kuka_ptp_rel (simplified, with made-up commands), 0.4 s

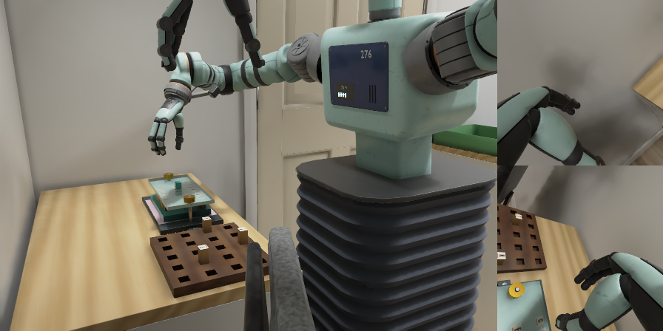R joints 45 71 -35 124 89 -76 44, 452 -205 164, 0 0 -100, 80 60 0, 45, tips 12 10 104, 18 68 105, 4 68 105. L joints 89 83 -55 113 111 -98 82, 498 266 355, 0 0 -100, -100 0 0, 81, tips 13 10 103, 18 -89 104, 3 -90 105. Torso joints 263. Base. Camera 638 671 350, -39 -89 -25, -92 40 -1

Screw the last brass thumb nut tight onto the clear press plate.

R: PTP_REL {A1 0.07, A2 0.51, A3 1.15, A4 -0.52, A5 2.21, A6 -0.41, A7 -1.88}
R: GRIP(45.8)
L: PTP_REL {A1 0.11, A2 0.02, A3 0.01, A4 0.06, A5 0.09, A6 -0.11, A7 0.10}
